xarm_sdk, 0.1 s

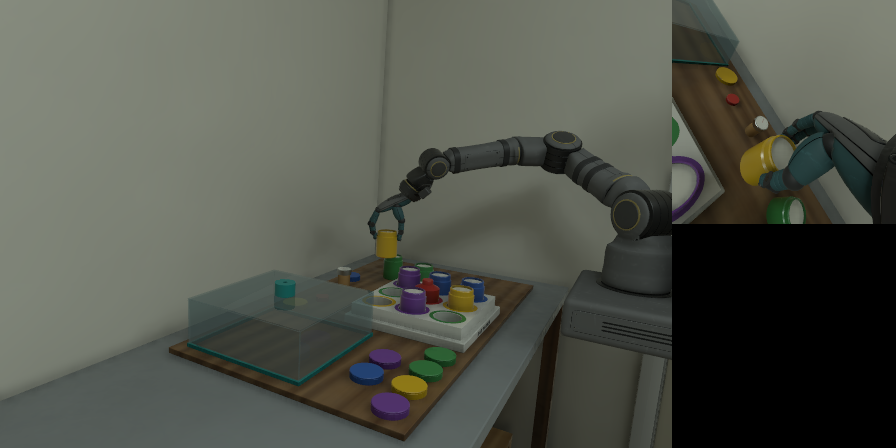R 616 87 161, 0 -1 -100, 96 28 0, 46, tips 13 8 105, 18 67 105, 3 67 106. Base. Camera 61 1247 420, 51 -84 -18, -85 -53 4
arm.set_servo_cartesian([616.3, 87.0, 161.0, -179.9, 0.5, 106.4])
arm.set_gripper_position(489)
arm.move_thumb(12.8, 7.8, 104.6)
arm.move_index(18.3, 66.5, 105.3)
arm.move_middle(2.6, 67.0, 105.7)
base.move(0.0, 0.0, 0.0)

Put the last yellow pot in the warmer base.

arm.set_servo_cartesian([585.6, 157.8, 160.5, -179.7, 0.0, 112.2])
arm.set_gripper_position(333)
arm.move_thumb(13.7, 28.7, 101.9)
arm.move_index(17.5, 53.0, 103.3)
arm.move_middle(3.3, 58.4, 103.9)
base.move(-0.2, 0.0, 0.0)
